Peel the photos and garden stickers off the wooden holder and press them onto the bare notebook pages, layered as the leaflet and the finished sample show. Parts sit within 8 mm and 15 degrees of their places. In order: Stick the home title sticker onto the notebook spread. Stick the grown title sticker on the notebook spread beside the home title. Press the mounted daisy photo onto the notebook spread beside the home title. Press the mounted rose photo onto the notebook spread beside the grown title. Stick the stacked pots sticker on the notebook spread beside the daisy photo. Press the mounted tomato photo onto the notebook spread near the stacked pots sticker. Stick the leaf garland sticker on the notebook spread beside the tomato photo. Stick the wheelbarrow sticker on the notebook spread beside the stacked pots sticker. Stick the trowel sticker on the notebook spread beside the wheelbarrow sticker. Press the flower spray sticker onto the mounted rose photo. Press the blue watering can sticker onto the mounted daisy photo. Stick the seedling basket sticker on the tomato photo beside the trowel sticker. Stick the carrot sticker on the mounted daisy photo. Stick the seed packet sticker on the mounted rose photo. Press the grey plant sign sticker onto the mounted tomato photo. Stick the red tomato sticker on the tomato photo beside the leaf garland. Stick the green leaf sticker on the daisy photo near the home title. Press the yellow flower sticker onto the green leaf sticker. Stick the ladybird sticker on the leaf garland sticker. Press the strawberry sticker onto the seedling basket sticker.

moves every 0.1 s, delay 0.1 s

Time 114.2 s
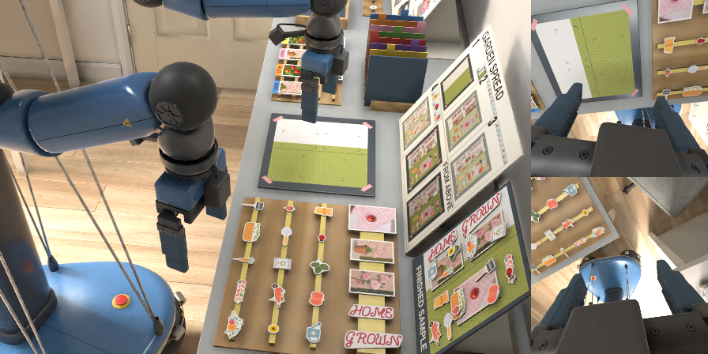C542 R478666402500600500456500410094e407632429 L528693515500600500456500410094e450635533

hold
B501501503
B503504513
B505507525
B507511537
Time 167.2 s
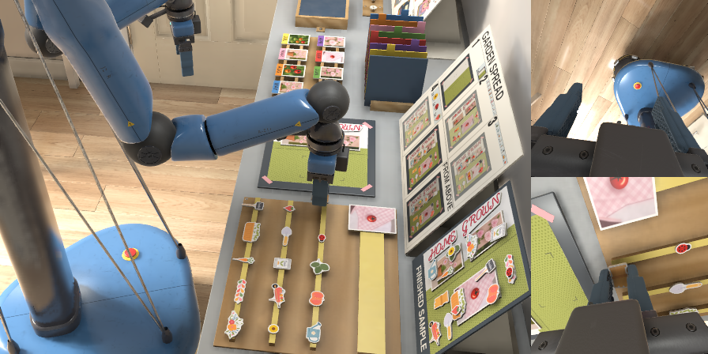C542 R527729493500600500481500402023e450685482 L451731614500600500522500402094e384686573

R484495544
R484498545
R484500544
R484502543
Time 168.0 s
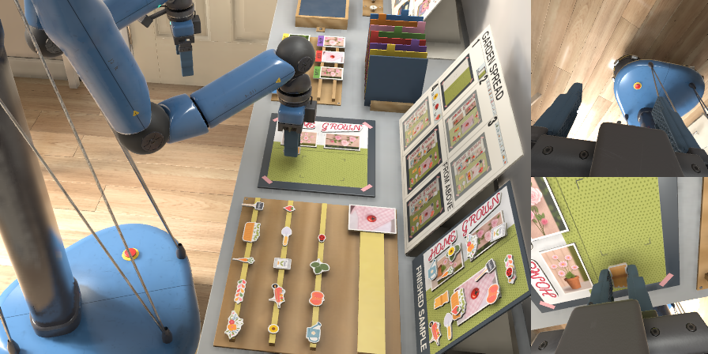C542 R515732529500600499481499402023e446685490 L451731614500600500522500402094e384686573

R497509509
hold
R500500500
hold
R500501500
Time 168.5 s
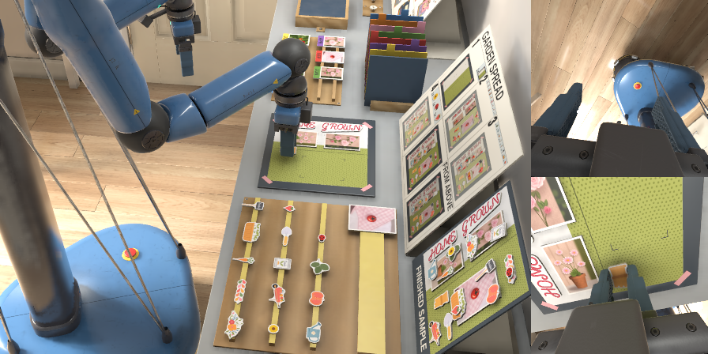C542 R514734531500600500480500402022e446685491 L451731614500600500522500402094e384686573

R500505499
R501508499
R500507499
R500504500500500500510
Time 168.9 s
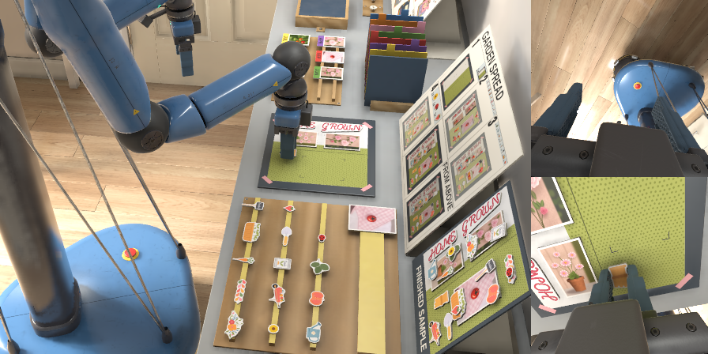C542 R515736530500600500481500402022e446686491 L451731614500600500522500402094e384686573

R500502500500500500505
hold
hold
hold
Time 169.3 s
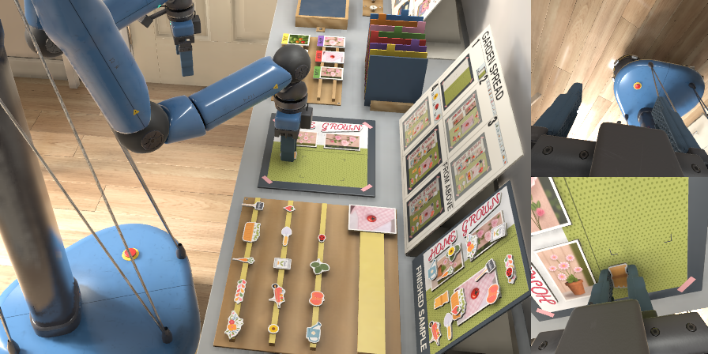C542 R515737530500600500481500402027e446686491 L451731614500600500522500402094e384686573

hold
hold
R500496500
R500493500500500500479
R500495500
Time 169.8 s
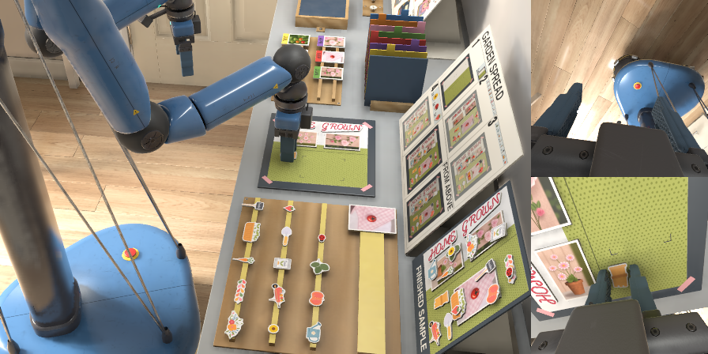C542 R515736530500600500481500402020e446685491 L451731614500600500522500402094e384686573

hold
hold
hold
R500503500
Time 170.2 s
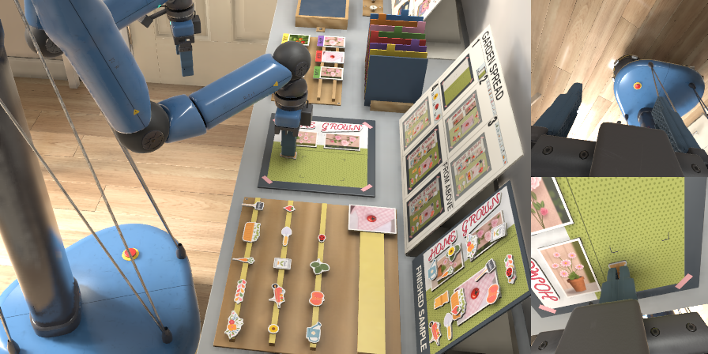C542 R515735530500600500481500402003e446685491 L451731614500600500522500402094e384686573

R500506500
R500505500
hold
hold
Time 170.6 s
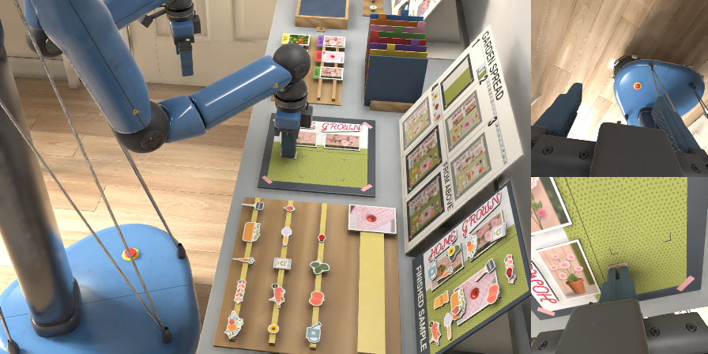C542 R515736530500600500481500402003e446685491 L451731614500600500522500402094e384686573

hold
R500496500
R501489498500500500540
R507484491500500500540
R514484481500499500540
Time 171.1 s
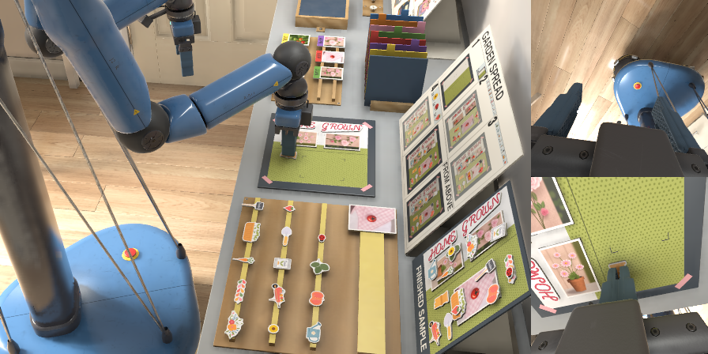C542 R516732529500600500481500402003e447685491 L451731614500600500522500402094e384686573

R523487470500499500540
R529491463500499500540
R531495460500499500540
R532497460500499500540
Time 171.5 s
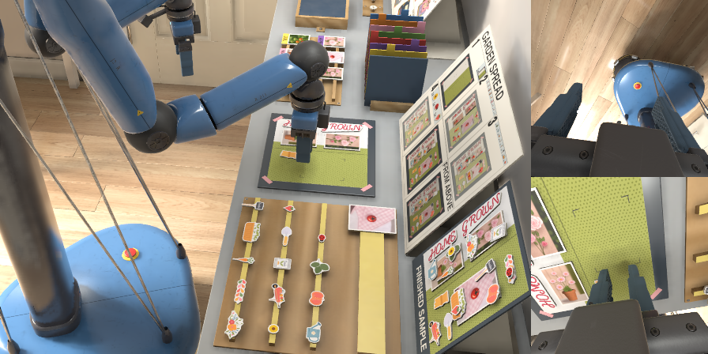C542 R526728516500600500482500402039e453684488 L451731614500600500522500402094e384686573

R531499459499499500535
R531500460499498499500
R531500460
R531500460500499500500
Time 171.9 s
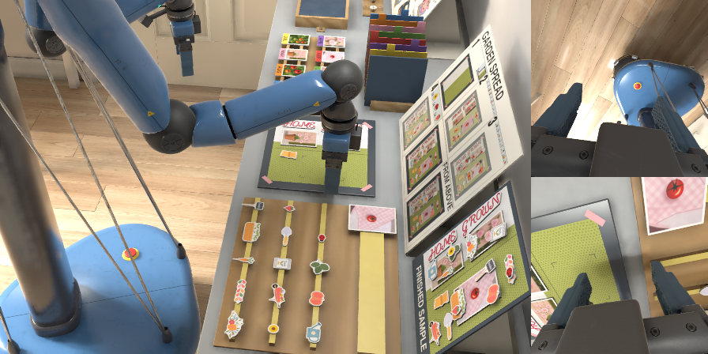C542 R539728498500600500484500401081e463680484 L451731614500600500522500402094e384686573

R529501463500499500500
R525502468
R518503476499499499500
R512504484499498499500
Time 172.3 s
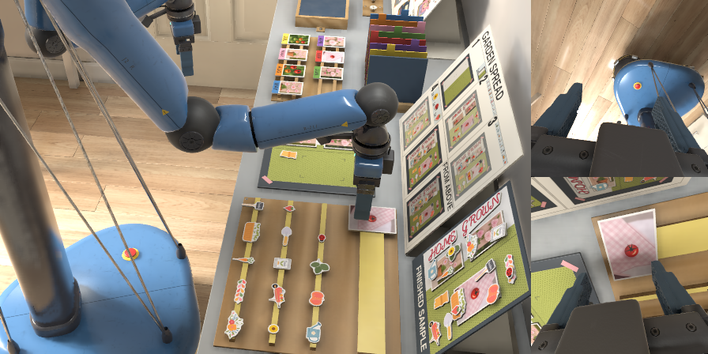C542 R552729481500600500486500401081e472676480 L452731614500600500522500402094e384686573

R506503492
R502501497500500500500
hold
R500499501
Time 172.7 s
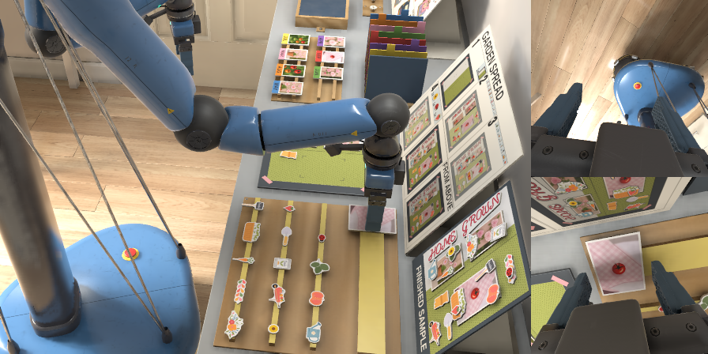C542 R553730479500600500487500401081e474675479 L451731614500600500522500402094e384686573

R500500501
R500506501
R500512500
R500512500
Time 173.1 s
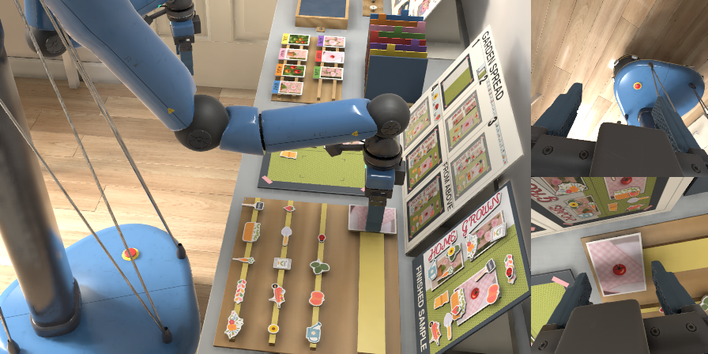C542 R554732479500600500487500401081e474675479 L451731614500600500522500402094e384686573

R500508500
R500504500
hold
hold
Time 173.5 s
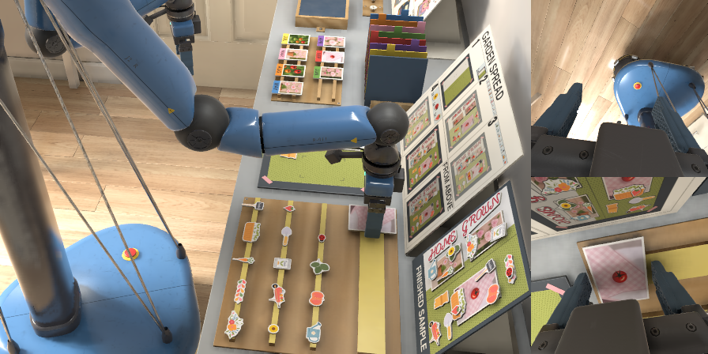C542 R554735479500600500487500401081e474675479 L451731614500600500522500402094e384686573

R500500500500500500481
hold
hold
hold
hold
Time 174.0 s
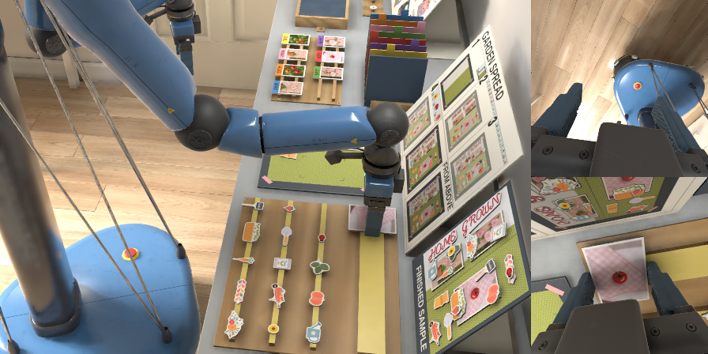C542 R554735479500600500487500401069e474675479 L451731614500600500522500402094e384686573

hold
hold
R500500500500500500492
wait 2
R500494500
R499489502
R494486509
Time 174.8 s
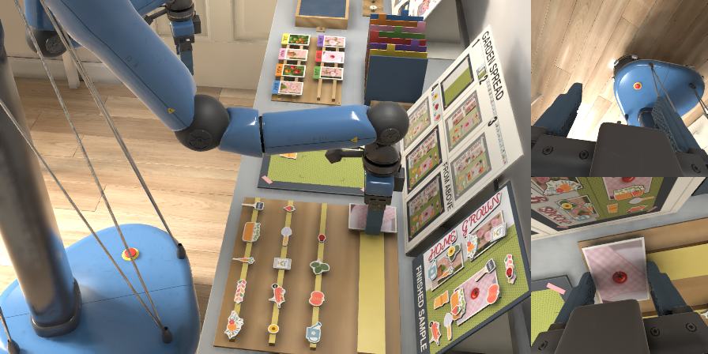C542 R554733480500600500487500401069e474675479 L452731614500600500522500402094e384686573

R489487518
R484489529
R480493536500500500500
R480496539
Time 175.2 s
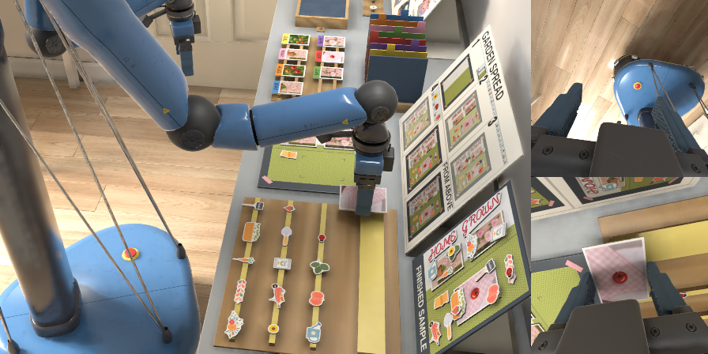C542 R546728493500600500487500401069e468678483 L451731614500600500522500402094e384686573

R479498539
R479500538
R480501538
R481504535
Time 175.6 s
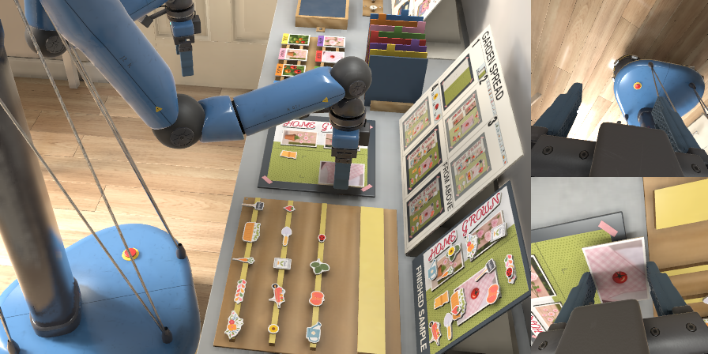C542 R538728509500600500487500401069e462681488 L451731614500600500522500402094e384686573

R483508531
R487512524
R492514516
R496509508
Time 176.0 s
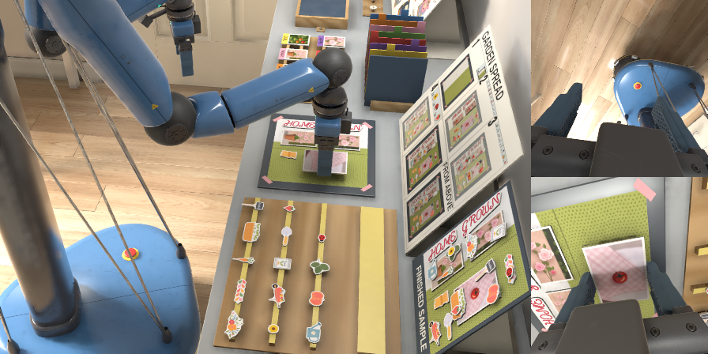C542 R533733519500600500487500401069e458682491 L451731614500600500522500402094e384686573

hold
hold
R500504499
R500508499
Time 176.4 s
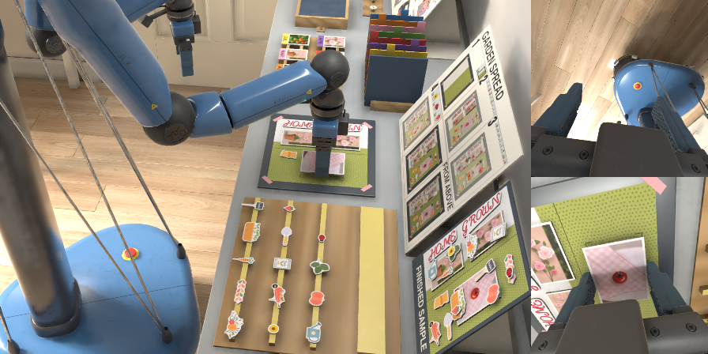C542 R532734520500600500487500401069e458682491 L451731614500600500522500402094e384686573

R501508499
R500505500500500500510
R500502500500500500505
hold
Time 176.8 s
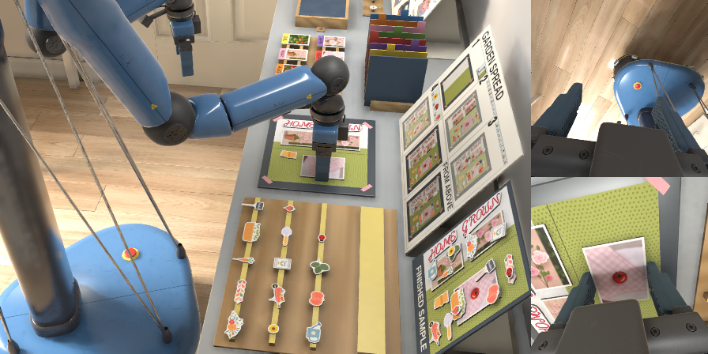C542 R532737520500600500487500401071e458682491 L451731614500600500522500402094e384686573

hold
hold
hold
R500499500
R500496500
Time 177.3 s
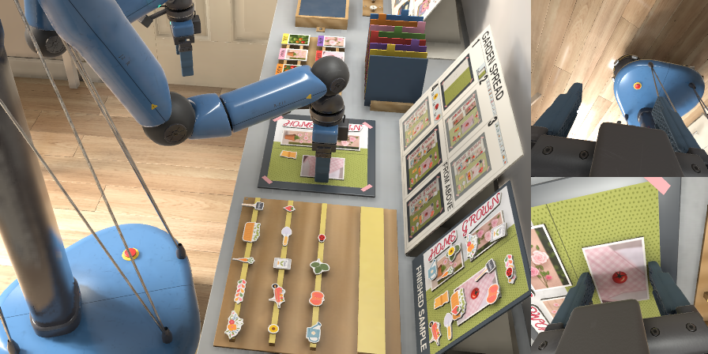C542 R532737520500600500487500401074e458682491 L451731614500600500522500402094e384686573

R500493500
hold
R500498500
R500499500500500500476
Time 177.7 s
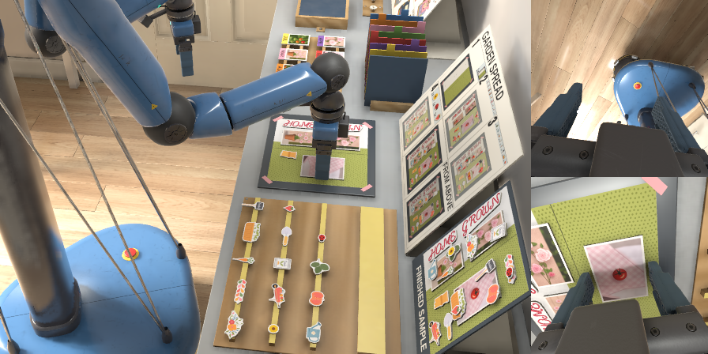C542 R533735520500600500487500401074e458682491 L451731614500600500522500402094e384686573

hold
hold
hold
hold
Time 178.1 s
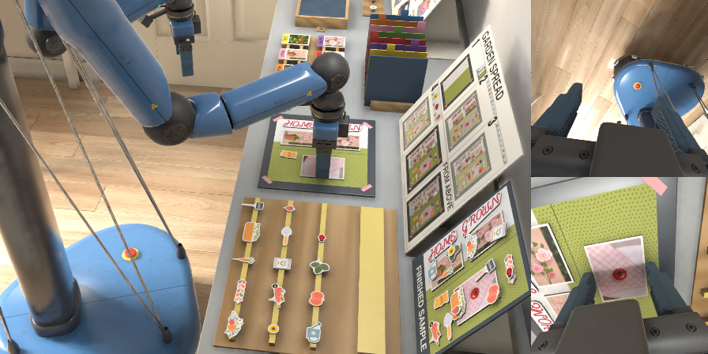C542 R533735520500600500487500401054e458682491 L451731614500600500522500402094e384686573

hold
R500501500
R500504500
R500506500
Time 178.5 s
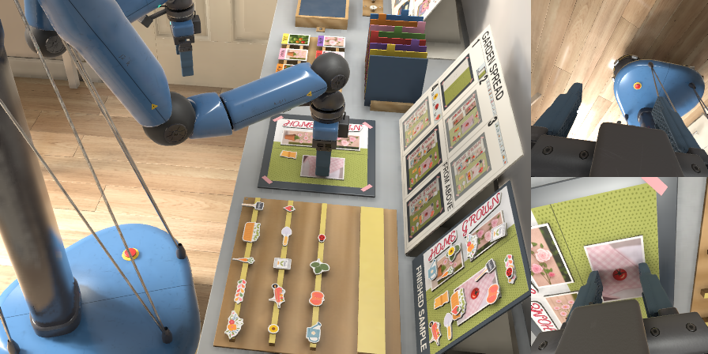C542 R533736520500600500487500401050e458682491 L451731614500600500522500402094e384686573

R499504500
hold
hold
R500496500
R499489498500501500477
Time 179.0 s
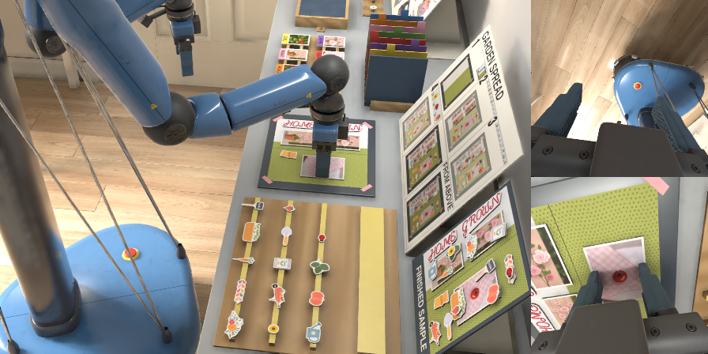C542 R533736520500600500487500401050e458682491 L451731614500600500522500402094e384686573

R495484491500508500500
R490484481500515500500
R485487471500518500500
R482490464500518500500
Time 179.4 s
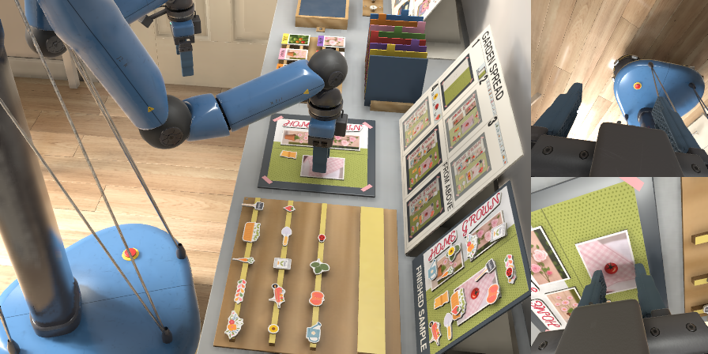C542 R530730514501600500472500404027e453684488 L451731614500600500522500402094e384686573

R481495460500519501500
R481498460500519501500
R481500461499518500500
R480500461499518500500
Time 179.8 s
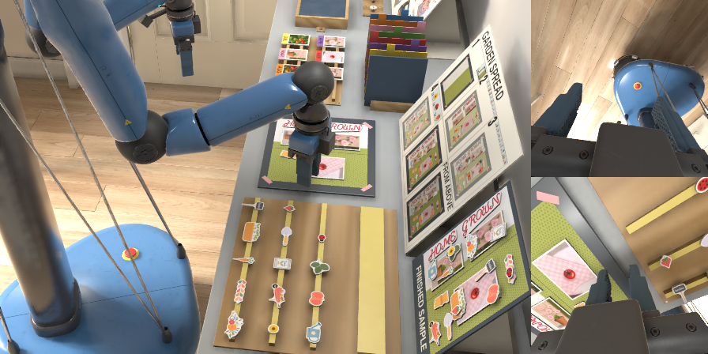C542 R520728495500600500443500418027e443687482 L451731614500600500522500402094e384686573

R480500460500519500500
R481500460500519500500
R481500461499518500500
R481500461499518500500
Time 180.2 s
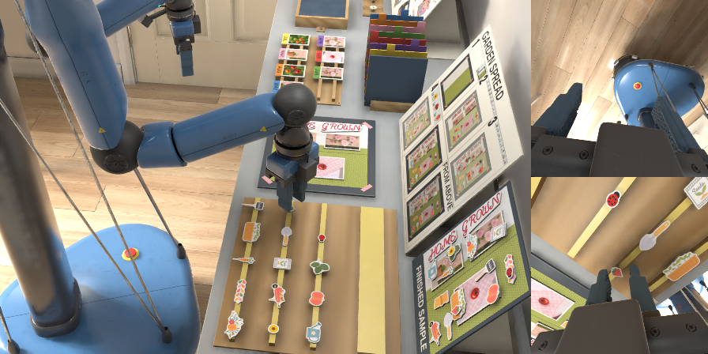C542 R512728479500600501424501435027e433688479 L451731614500600500522500402094e384686573

R480500461500518501500
R480500461500518501500
R481500460499519500500
R481500460499519500500
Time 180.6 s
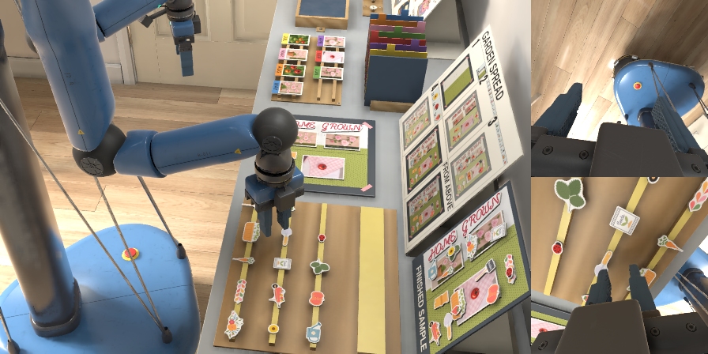C542 R503728462500600501409501458027e427689478 L451731614500600500522500402094e384686573

R481500460499519500500
R481501461499518501500
R482502464499518501500
R485502468499518500500
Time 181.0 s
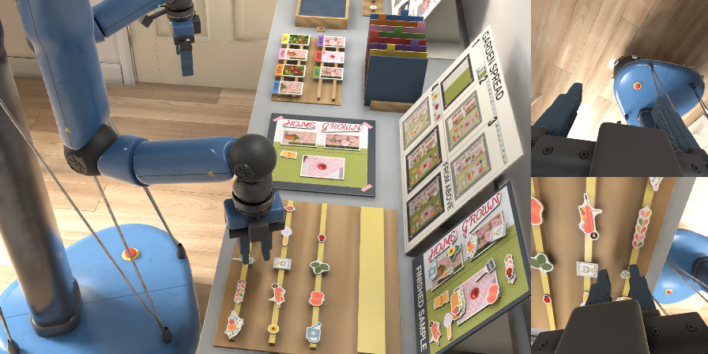C542 R494728445500600501401500486027e425689479 L451731614500600500522500402094e384686573

R489504476499518500500
R492505484500517500500
R496503491500511500500
hold
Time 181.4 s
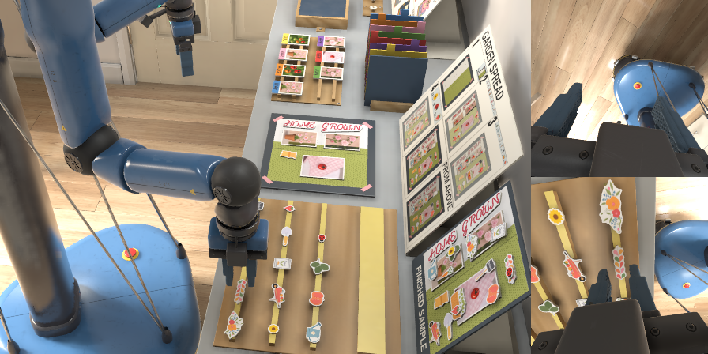C542 R490730436501600501401500512027e425689479 L451731614500600500522500402094e384686573

hold
hold
hold
R500507500
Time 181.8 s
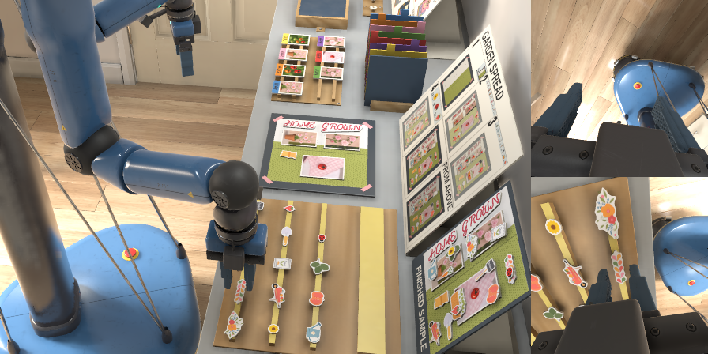C542 R490730435500600500401500513027e425689479 L451731614500600500522500402094e384686573

R501513501
R500512501
R500508500
R500505500
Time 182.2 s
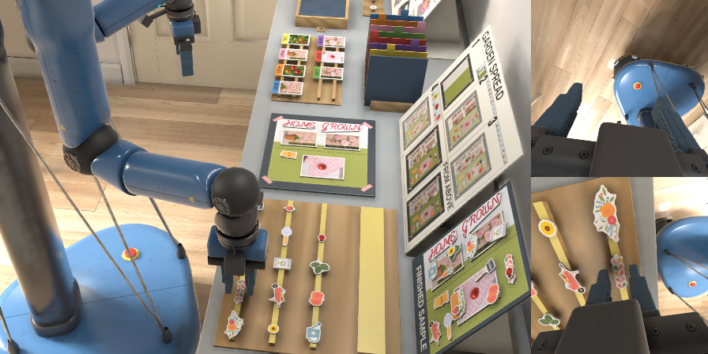C542 R490734436500600500401500513027e424689480 L451731614500600500522500402094e384686573

R500502500
hold
R500500500499500501482
hold
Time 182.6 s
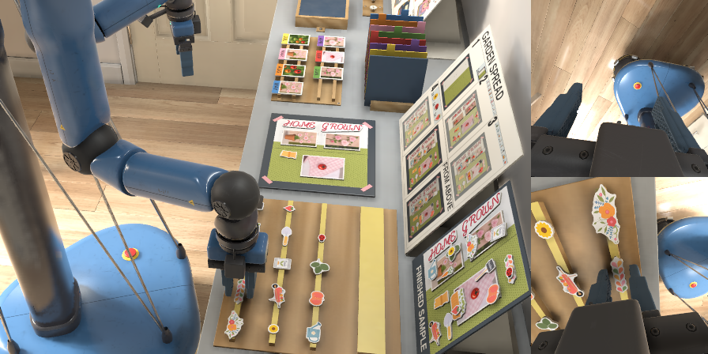C542 R490735436500600500401500513027e424689480 L451731614500600500522500402094e384686573

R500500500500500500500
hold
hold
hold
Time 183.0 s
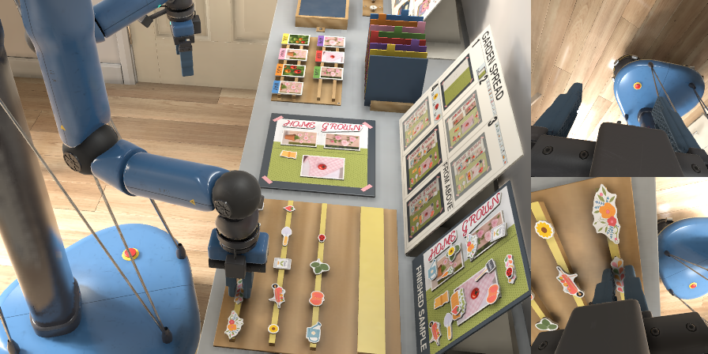C542 R490735436500600500401500513015e424689480 L451731614500600500522500402094e384686573

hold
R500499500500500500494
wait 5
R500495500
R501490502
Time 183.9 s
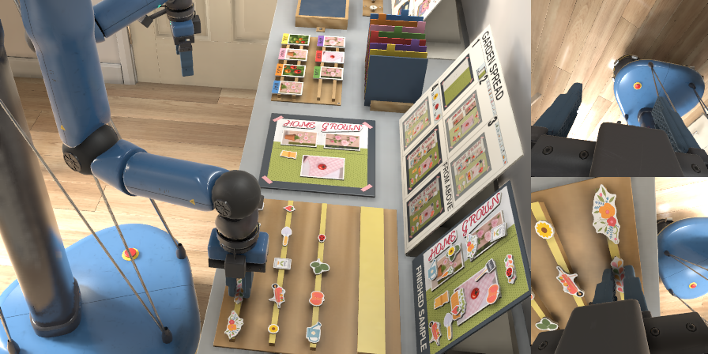C542 R490735436500600500401500513015e424689480 L451731614500600500522500402094e384686573

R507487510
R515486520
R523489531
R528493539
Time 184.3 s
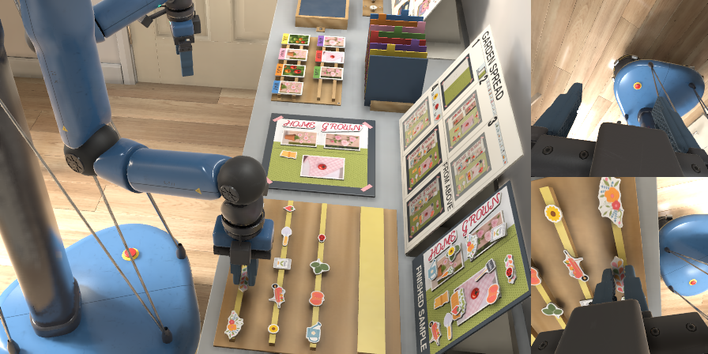C542 R495729442500600499401500513016e426689478 L451731614500600500522500402094e384686573

R531496543
R532498543
R531500543
R531500543
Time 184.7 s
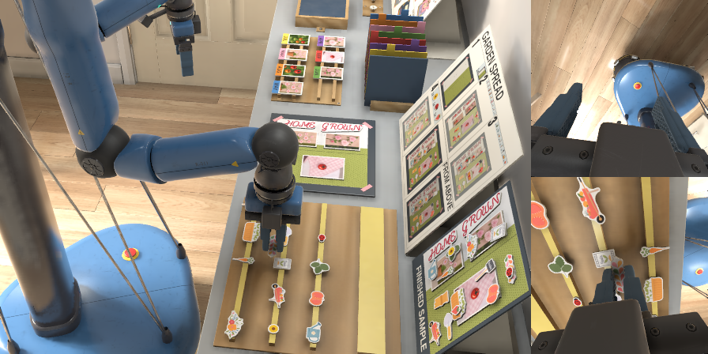C542 R510728463499600499401500513015e434688477 L451731614500600500522500402094e384686573

R531500543
R531500543
R531500543
R532500543
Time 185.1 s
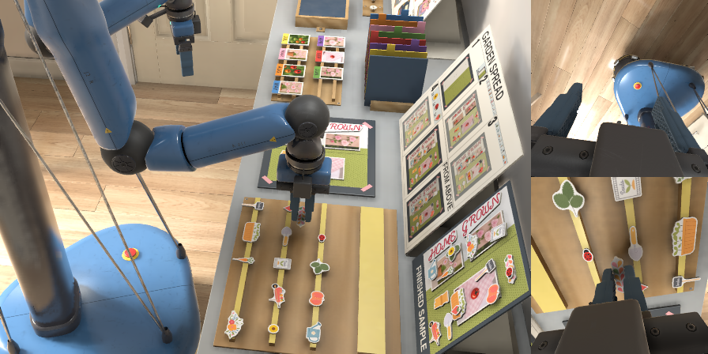C542 R522728479499600499401500513015e446686479 L451731614500600500522500402094e384686573

R532500543
R532500543
R532500543
R531501542
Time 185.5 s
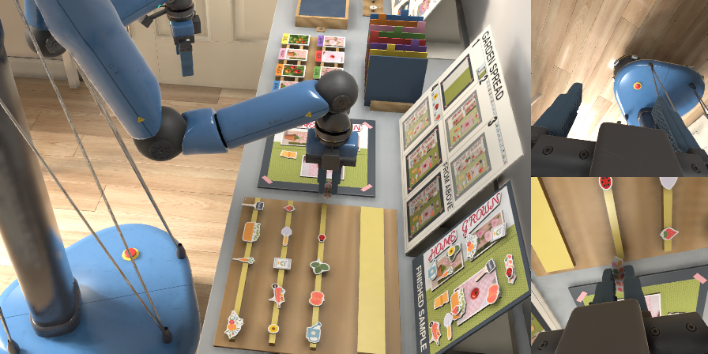C542 R536728498499600499401499513015e461681486 L451731614500600500522500402094e384686573

R528504539
R525507535
R519511526
R513513517
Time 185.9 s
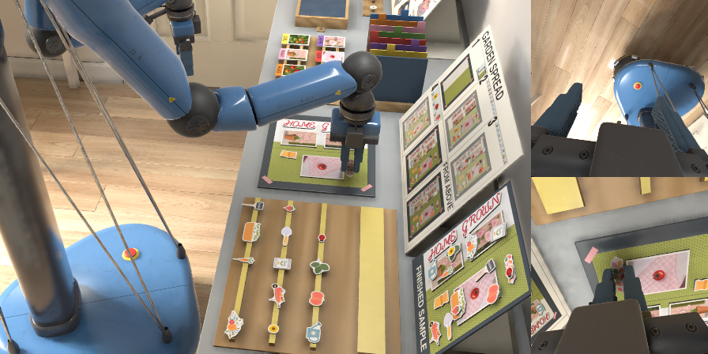C542 R548730514499600499401500513015e473674493 L451731614500600500522500402094e384686573

R507509508
hold
hold
hold
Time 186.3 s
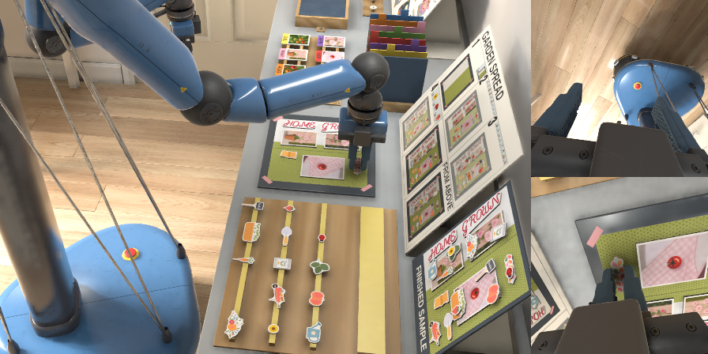C542 R551734517500600500401500513015e474673494 L451731614500600500522500402094e384686573

R500505500
R500509501
R500508501
R500505500501500500510
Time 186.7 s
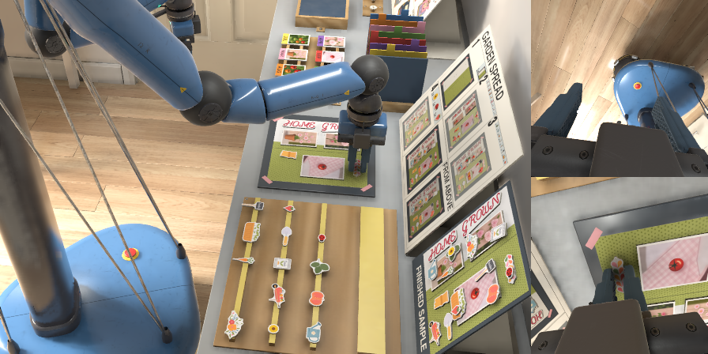C542 R551736518500600500401500513015e475673494 L451731614500600500522500402094e384686573

R500502500501500500505
hold
hold
hold
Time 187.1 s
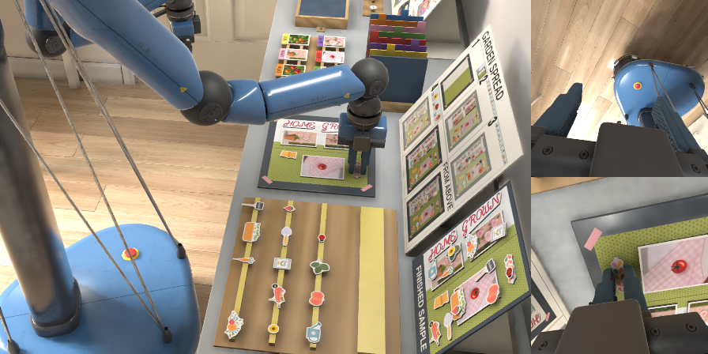C542 R551737518500600500401500513020e475673494 L451731614500600500522500402094e384686573

hold
R500500500
R500497500
R500493500500500500487
hold
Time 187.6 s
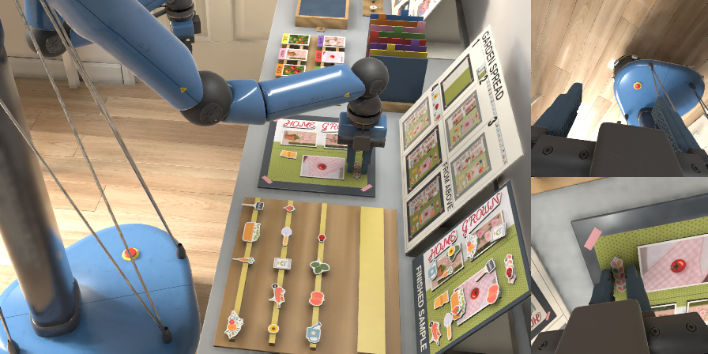C542 R551736518500600500401500513006e474673494 L451731614500600500522500402094e384686573

R500498500
hold
R500500500
R500503500
R500506500
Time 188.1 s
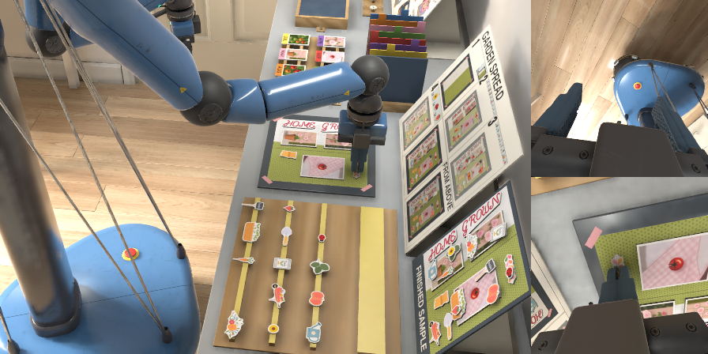C542 R551735518500600500401500513004e475673494 L451731614500600500522500402094e384686573

R500504500
R500503500
hold
hold
